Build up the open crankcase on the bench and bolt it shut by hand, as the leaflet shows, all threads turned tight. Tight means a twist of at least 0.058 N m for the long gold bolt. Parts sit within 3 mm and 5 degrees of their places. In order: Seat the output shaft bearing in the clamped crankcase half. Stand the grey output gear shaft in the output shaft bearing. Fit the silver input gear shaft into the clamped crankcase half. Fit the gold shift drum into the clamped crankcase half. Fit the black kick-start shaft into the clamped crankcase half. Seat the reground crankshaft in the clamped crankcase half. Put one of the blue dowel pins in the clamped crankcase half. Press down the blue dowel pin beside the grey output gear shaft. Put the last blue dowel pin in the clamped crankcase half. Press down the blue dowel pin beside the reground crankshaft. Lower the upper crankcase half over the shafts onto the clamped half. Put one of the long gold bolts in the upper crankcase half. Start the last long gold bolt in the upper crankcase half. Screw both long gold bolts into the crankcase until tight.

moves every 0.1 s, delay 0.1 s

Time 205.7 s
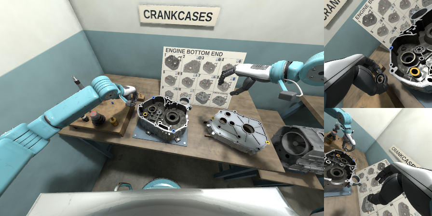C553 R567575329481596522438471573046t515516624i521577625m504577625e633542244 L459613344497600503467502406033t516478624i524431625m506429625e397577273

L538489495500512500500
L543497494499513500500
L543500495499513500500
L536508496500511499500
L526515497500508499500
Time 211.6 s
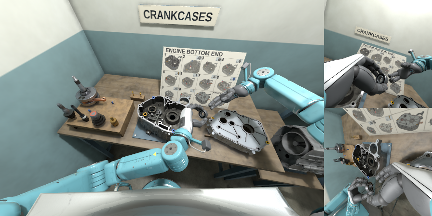C553 R560591322421487440468592523053t515513624i521581625m504581625e613563273 L542595310582539542533527410033t516478624i524431625m506429625e443607254

R495513492483506505500
R494515492484506504500
R493517490484506504500
R492517490488504503500
R493515492493502502500
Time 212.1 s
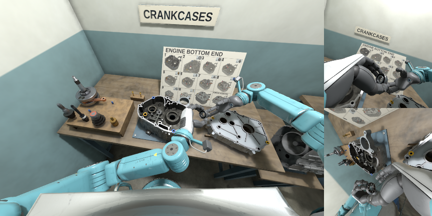C553 R557596319417467455462593501053t515513624i521581625m504581625e613568270 L543595309582539542533527410033t516478624i524431625m506429625e444607254

R494510495
R497506497499501500500 L500500500500499500500
hold
hold
hold
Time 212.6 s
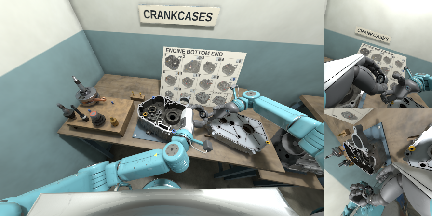C553 R554602316417460461460591493053t515513624i521581625m504581625e613571268 L543595310582539543534527410033t516478624i524431625m506429625e444607253

hold
hold
R493496497
R486492494
R485492493
R487493494
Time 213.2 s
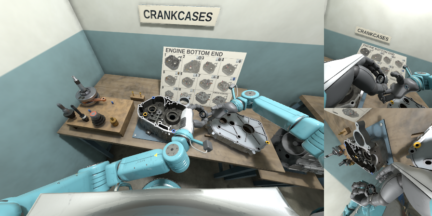C553 R551599314417461461460591493053t515513624i521581625m504581625e614570267 L543595309582539543534527410033t516478624i524431625m506429625e444607253

R489495495
R491496496
R495497497
hold
R499500500
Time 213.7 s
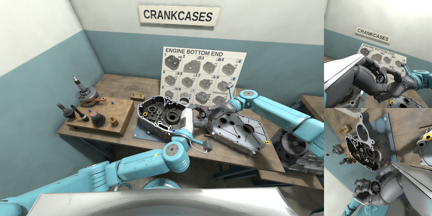C553 R546597312417461461460591493053t515513624i521581625m504581625e616570265 L543595310581539543534527410033t516478624i524431625m506429625e444607253

hold
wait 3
Rt500506500i500495500m500495500
hold
Rt500506500i500495500m500495500
Rt500504500i500495500m500495500
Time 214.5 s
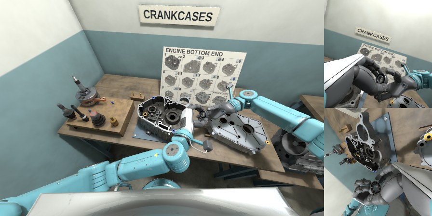C553 R546597312417461461460591493048t515515624i521579625m504579625e615570265 L543595309581539543534527410033t516478624i524431625m506429625e444607253

Rt500504500i500495500m500495500
Rt500504500i500495500m500495500
Rt500499500i500495500m500495500
Ri500495500m500495500
Rt500502500i500499500m500499500 Lt500491498
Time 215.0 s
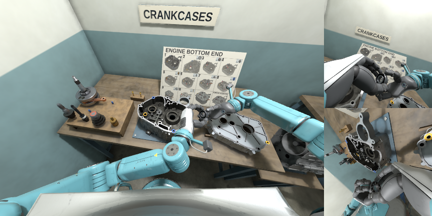C553 R546597312417461461460591493036t515520625i521571625m504571626e615570265 L543595309581539543534527410033t516478624i524431625m506429625e444607253

Rt500509498i500498499m500500499
Rt501514498i500495499m500499499
Rt501515497i500493498m500496498
Rt501511498
Rt500508499i499494499
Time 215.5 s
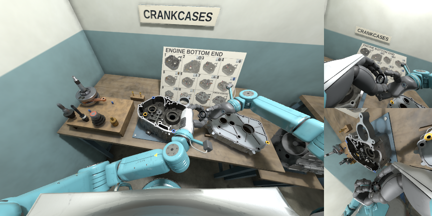C553 R546597312417461461460591493033t515522624i521570625m504571625e615570265 L543595309581539543534527410033t515478624i524431625m506429625e444607253

Rm500496499
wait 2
Lt500493499i500503500m500504499
Lt500498500i500501500m500501500
Lt500501500i500499500m500499500
Lt500501500i500498500
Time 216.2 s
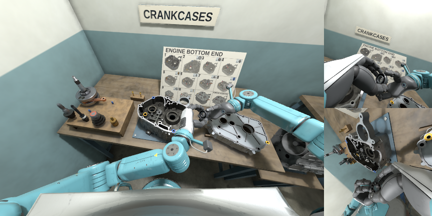C553 R546597312417461461460591493033t515522625i521569625m504570625e615570265 L543595309581539543534527410034t515479624i525431625m506429626e444607253

Lt500501500i500498500m500498500
Lt500502500i500497500m500497500
Lt500505500i500494500m500494500
Lt500506500i500493500m500494500
Lt500504500
Li499497500
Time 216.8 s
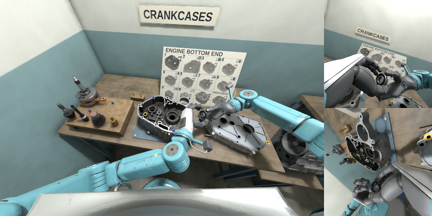C553 R546597312417461461460591493033t515522625i521570625m504570625e615570265 L543595310581539543534527410046t515484624i525424625m506423626e444607253

hold
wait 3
R501500500
R506502503
R511505505
R513507506501499500500
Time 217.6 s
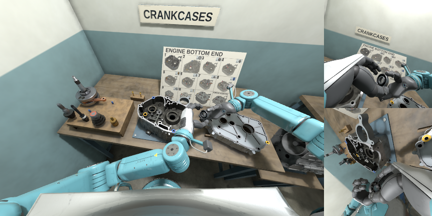C553 R548598313417461461460591493033t515522625i521570625m504570625e615570266 L543595310581539543534527410050t515486624i524421625m506421626e444607253

R513507506503499499500
R508506503506497498500
R503505499510495496500
R500506497513494495500 L498500500500502503500
R500506497515493495500 L496500501501504506500
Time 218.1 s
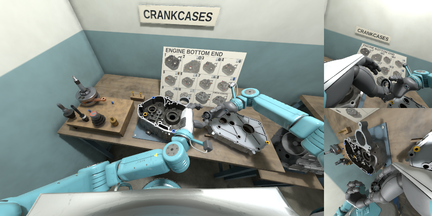C553 R552602314418469453464593502033t515522625i521570625m504570625e614570268 L543595309581540542534527410050t515486624i524421625m506421626e444607253

R500506497515492494500e502492503 L493500502501506510500
R500505497515492494500 L491500502501508513500
R500504497515492494500 L490500503501509515500
R500504496516493494500 L490500503501510516500e483485527
R500504497516493495500 L490500503501510517500e483482528
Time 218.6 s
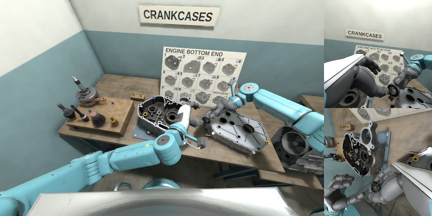C553 R552606311424493436472593523033t515522625i521569625m504570625e615567269 L538596310576556533515534407050t515486624i524421625m506421626e438603261

R501504496515492495500 L490500502502510517500e485481525
R501504496515492494500 L490500502502510516500e487481523
R500504496516493494500 L491501502501510516500e488480523
R500503497516493494500 L491501503501509516500
R500502496515492495500 L491500503501510516500
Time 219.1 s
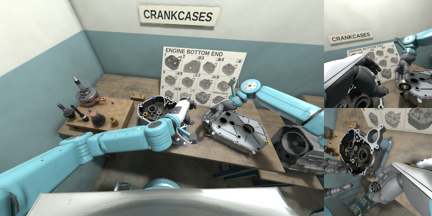C553 R553609309434520428477586546033t515522625i521569625m504570625e618564267 L532597311561576522487537408050t515486624i524421625m506421626e430594274

R500503496515492495500 L490501503501510517500
R500503496515493494500 L491501502501510516500
R501503496516493494500 L491501502501509516500
R500503495516492495500 L491501502501509516500
R500503495515492495500 L491501503501510517500e498475517
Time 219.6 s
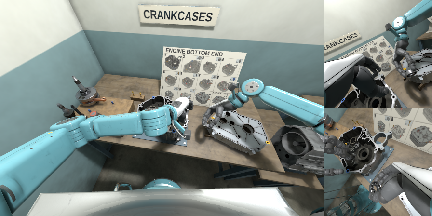C553 R553612307447547429477572565033t515522625i521569625m504570625e621561263 L527598312539591516461532414050t515486624i524421625m506421626e427583284

R500503495515492494500 L491501503501510516500e499475516
R500503496515493494500 L492501502501509515500e501478513
R500503496514493495500 L493501501501508514500
R500502497509496497500 L496500501501505509500
hold
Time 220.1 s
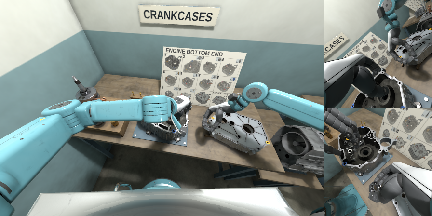C553 R554614305461568438474557578033t515522625i521569625m504570625e624558259 L522599313517598513441521422050t515486624i524421625m506421626e427571291

hold
hold
R500501498506497497500 L499500500500501502500
R500503495513493495500 L498500500500502503500
R500504494515492494500 L498500500500502503500
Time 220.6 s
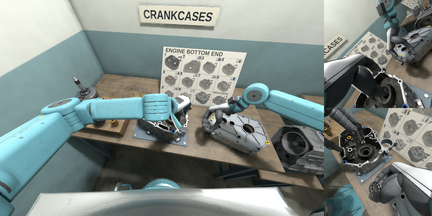C553 R554615305466575443473550582033t515522625i521569625m504570625e625558258 L521599313513598513438518423050t515486624i524421625m506421626e427570292

R500505494515492495500
R499505495516493495500
R499505495516493494500
R499505494515492494500
R498505494515492495500
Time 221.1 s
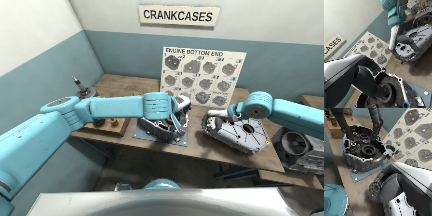C553 R554618303482591463465529589033t515522625i521569625m504570625e628556253 L521599313511598513437517424050t515486624i524421625m506421626e427569292

R498507494515492495500
R498508494515492494500
R497510494516493494500
R495513494515493495500
R491522493512494496500t501510498m500497500
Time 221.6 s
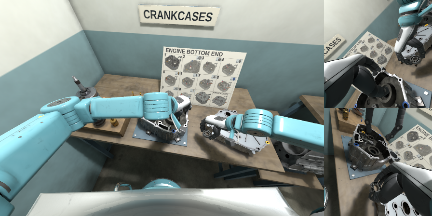C553 R553623300495599489454508589033t515522625i521569625m504570625e629557249 L521599313511598513437517424050t515486624i524421625m506421626e427569292

R487530493509496497500e492520503
R486536495505498498500
R487536498
R491531499
R495523499
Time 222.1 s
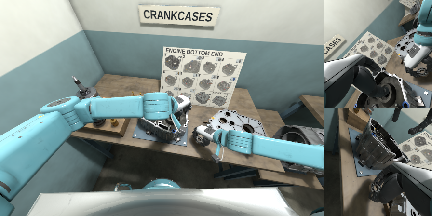C553 R547639298500600499450500586033t515522624i521570626m504570626e625567250 L521599313511598513437517424050t515486624i524421625m506421626e427569292

R498516499
R499511500
R500508501
R500506500
R500504500
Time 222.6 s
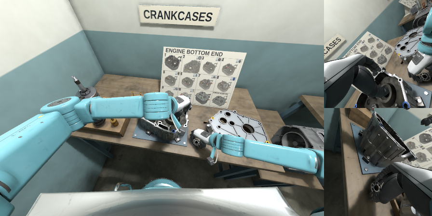C553 R546647298500600499450500586033t515522624i521570626m504570626e622573250 L521599313511598513437517424050t515486624i524421625m506421626e427569292

hold
Rt500511498i500493498m501496499
Rt500512498i500492498
Rt501513497
hold
hold
